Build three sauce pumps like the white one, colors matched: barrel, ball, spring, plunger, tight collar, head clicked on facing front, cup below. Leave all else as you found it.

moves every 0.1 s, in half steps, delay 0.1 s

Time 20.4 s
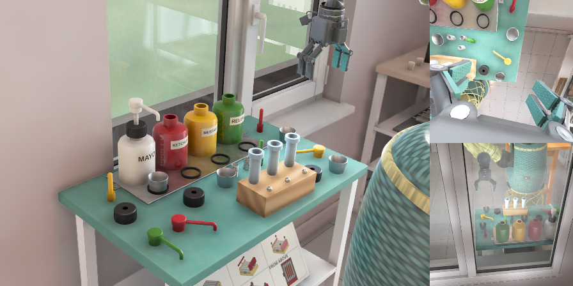C527 R579620596500600500583500556112e689544551

hold
R497502492
R492506483500500500487
R481516466
R468526448500500500471
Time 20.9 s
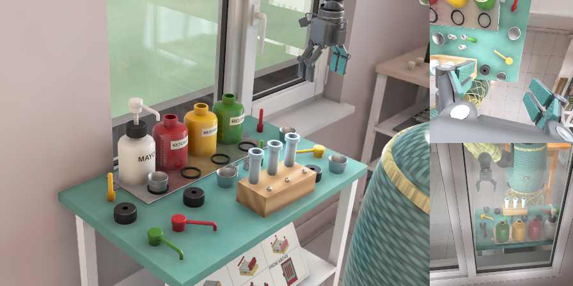C527 R578621594500600500583500556098e689543551

R460536433e472488502
R455542425500500500468e466488503
R455546422e460486502
R454546420e454484502
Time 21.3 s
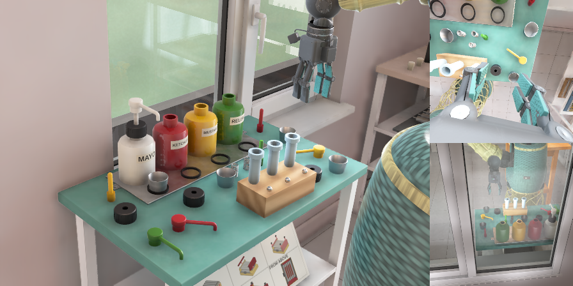C527 R569629579500600500583499556056e683540551

R455542424e454484502
R460538431e454484500
R468528444e462488499
R478518461e474492500
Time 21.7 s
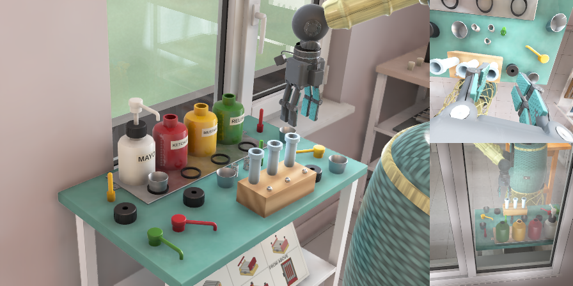C527 R560638564501600501583499556056e672536551

R489508479e488498500
hold
R500500500
hold
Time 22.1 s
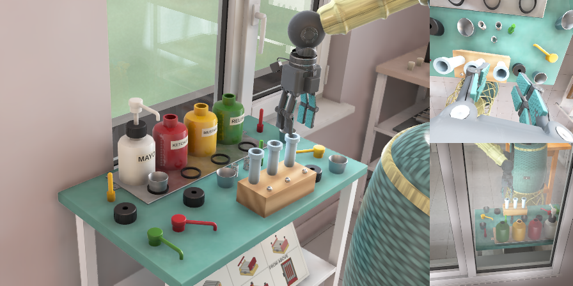C527 R558640560500600500583500556056e669535551

R498500500500500500495
R498504500
R498514500
R496524501
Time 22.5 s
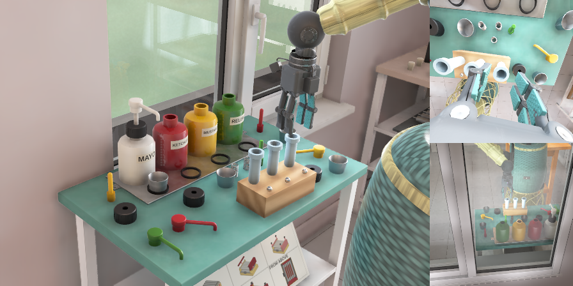C527 R558641560500600500583500556052e668535551

R496534501
R498532498
R500522498
R500510500e501506508
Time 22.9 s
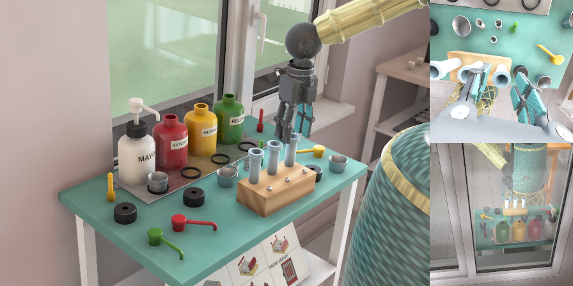C527 R557647560500600500583500556052e665536552

hold
hold
R500500498500500500479
hold
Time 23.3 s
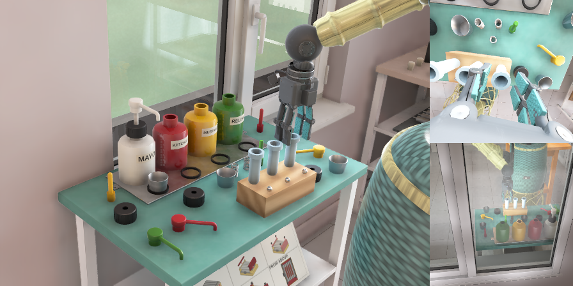C527 R557648560500600500583500556052e665537553

hold
hold
hold
R498492500
R498480500
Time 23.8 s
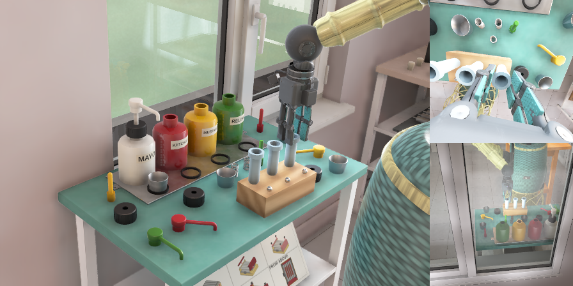C527 R557648560500600500583500556035e665537553

R500460498
R500440498e522488483
R500434500e522490483
R499444504e514490486
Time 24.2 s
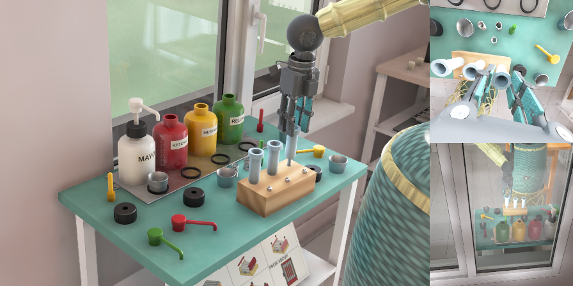C527 R557640560500600500583500556035e668535551

R488456518e499494494
R475464536e484498504
R461466556e469502510
R453462571e460504514
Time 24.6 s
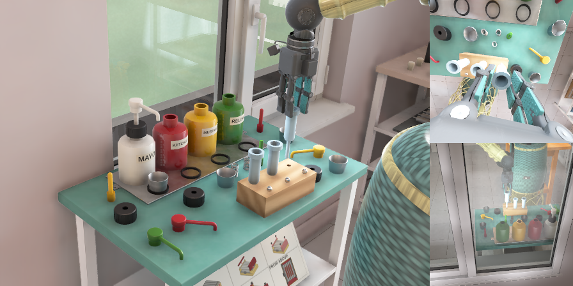C527 R555630564500600500583500556035e668534550

R450458578e456506514
R449456580e452506515
R449458580e448508515
R447462580e444510516
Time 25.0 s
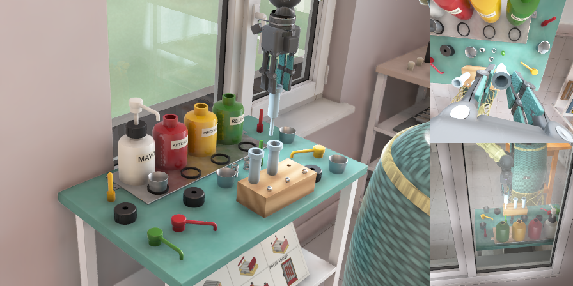C527 R545621580500600499583500556035e659535553

R447464582e439512515
R447466582e435514515
R447470582e432518516
R445474584e428524516
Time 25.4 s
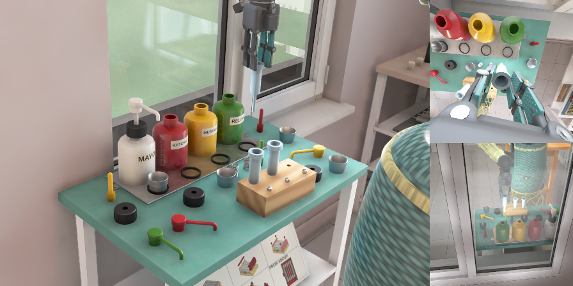C527 R533613597500600499583500556035e645538556

R447482582e428528516
R450490578e430530516
R460496560e443526512
R473500540e461520510
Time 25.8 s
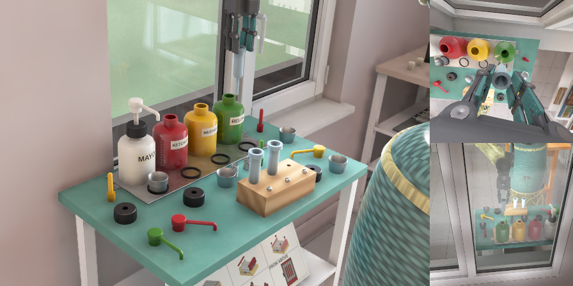C527 R522609615500600499583500556035e629544560

R487502520
hold
R500500500
hold
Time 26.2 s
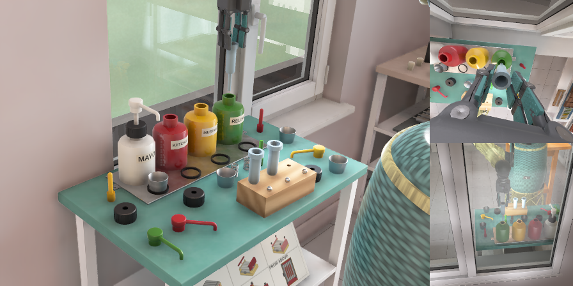C527 R519609620500600500583500556035e624547561

hold
R500508500
R502520500502500500500
R504542499
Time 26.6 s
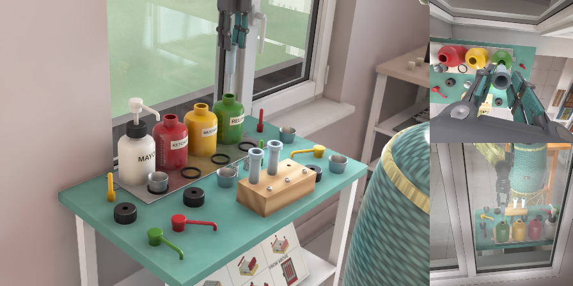C527 R519610621500600500583500556035e624547562

R504562497
R502568500e506522517
R500560500
R500548500
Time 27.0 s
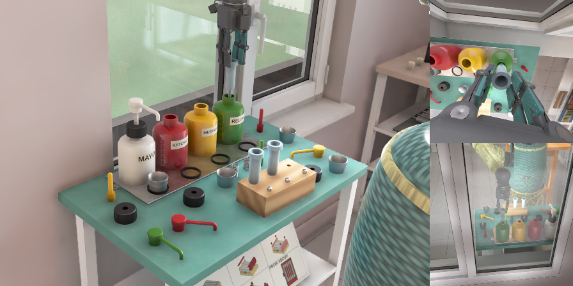C527 R519623621500600501583499556035e625550564

R500542498
R500550498
R500566500e500524516
R500566500
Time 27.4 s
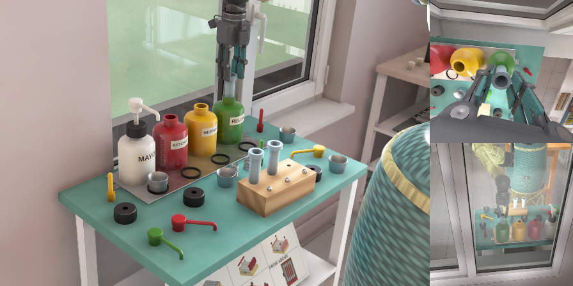C527 R519634621500600501583499556035e625553566

R500554500
R500536498
R500524500
R500512500
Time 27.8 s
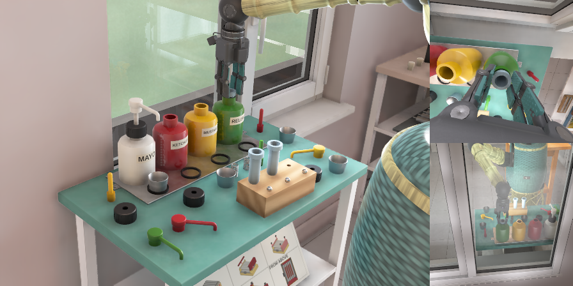C527 R519645621500600501583499556035e624557568

hold
hold
R500502500500500500517
hold
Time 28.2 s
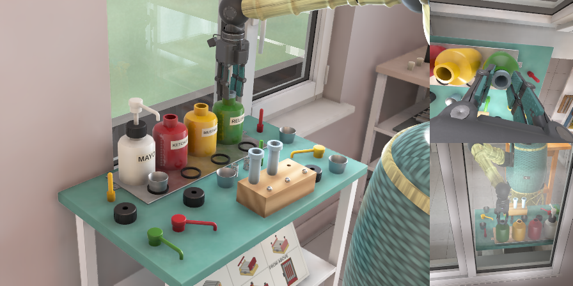C527 R519645621500600501583499556035e624557569

hold
hold
R500494498
R500486498
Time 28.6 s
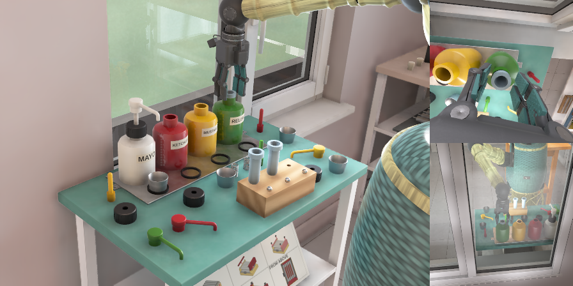C527 R519646621500600501583500556052e624558569

R501478494
R507472475
R517472451e533472487
R526474426e548464483
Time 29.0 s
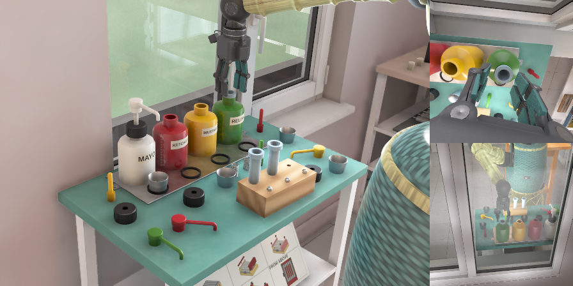C527 R520641617500600501583500556052e626555567

R532478411500500500503e553458476
R534486400e551456473
R536496398498500498504e549460473
R536502398e545464474
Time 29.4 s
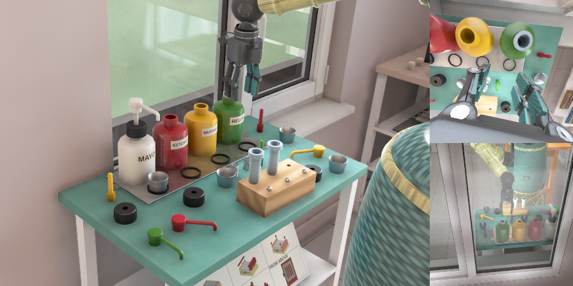C527 R527637598500600502583499556056e636546563

R536506398e543468474
R536506398e541470474
R536506398e537470475
R536506398e533472473
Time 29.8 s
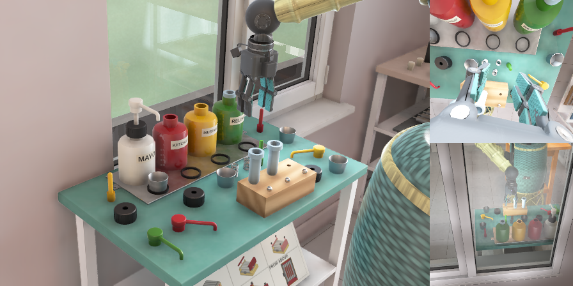C527 R535638577500600501583499556056e645539557

R536508398e531474473
R533508404e525476474
R529506417e519478477
R522504438e514484484
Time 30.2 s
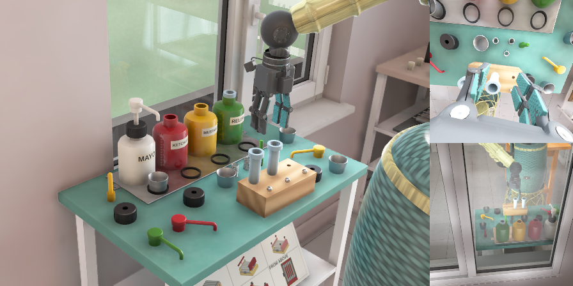C527 R543640556500600501583499556056e652533551

R513502462e509492491
R504502483e504498497
hold
R500500500
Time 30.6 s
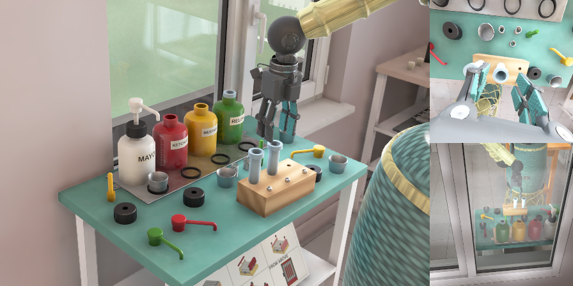C527 R545641549500600501583499556056e654530548

hold
R500502500500500500496
R500510498
R500518498
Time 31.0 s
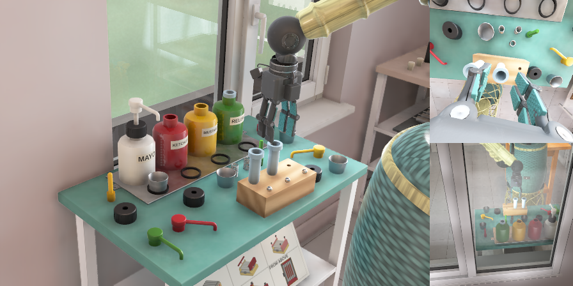C527 R545641549500600501583500556052e654530548

R500526498
R500532498
R500526498
R500514500
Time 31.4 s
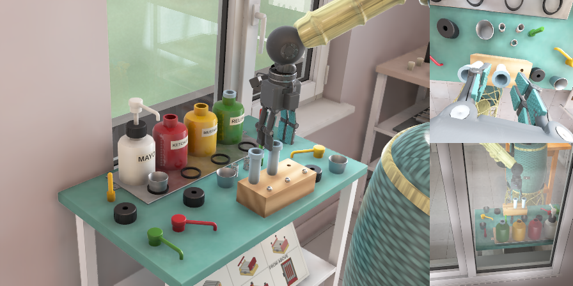C527 R545647549500600501583499556052e651531549

R500506500
hold
hold
R500500500498500500479
